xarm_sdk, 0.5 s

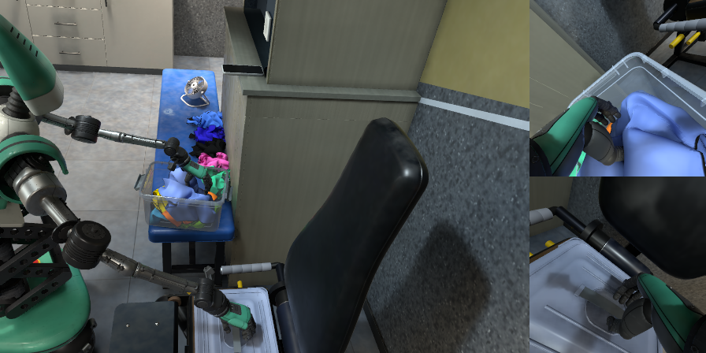R 530 -708 121, 0 0 -100, 91 -42 0, 32, tips 15 23 124, 21 70 125, 4 70 126, -12 71 122, -27 73 109. L 721 -58 124, 0 -1 -100, -82 57 -1, 55, tips 15 -12 125, 21 -84 127, 4 -81 126, -14 -84 123, -29 -84 111. Base. Camera 45 -1360 1300, 50 64 -59, 83 -55 11
right.set_servo_cartesian([530.1, -707.8, 121.1, -179.8, 0.1, 65.0])
right.set_gripper_position(280)
right.move_thumb(14.8, 23.4, 124.2)
right.move_index(20.7, 70.0, 125.3)
right.move_middle(4.1, 70.0, 125.5)
right.move_ring(-12.4, 70.9, 121.5)
right.move_little(-27.5, 73.4, 109.4)
left.set_servo_cartesian([720.7, -58.2, 123.7, -179.5, -0.3, -124.9])
left.set_gripper_position(491)
left.move_thumb(15.2, -12.1, 125.4)
left.move_index(21.2, -83.7, 127.0)
left.move_middle(4.3, -81.4, 126.1)
left.move_ring(-14.0, -84.1, 123.1)
left.move_little(-29.4, -83.7, 110.9)
base.move(0.0, 0.0, 0.0)

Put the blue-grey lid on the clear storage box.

right.set_servo_cartesian([530.1, -707.3, 101.9, -179.8, 0.2, 65.0])
right.set_gripper_position(283)
right.move_thumb(15.4, 23.2, 124.9)
right.move_index(21.2, 69.8, 126.0)
right.move_middle(4.1, 70.2, 125.6)
right.move_ring(-12.4, 70.8, 121.6)
right.move_little(-27.4, 73.3, 109.4)
left.set_servo_cartesian([719.9, -58.6, 206.7, -179.5, -0.3, -124.9])
left.set_gripper_position(647)
left.move_thumb(15.2, -3.1, 124.4)
left.move_index(20.4, -90.6, 124.7)
left.move_middle(4.2, -90.8, 124.8)
left.move_ring(-13.0, -91.1, 122.1)
left.move_little(-27.7, -92.7, 108.1)
base.move(0.0, -0.1, 0.0)
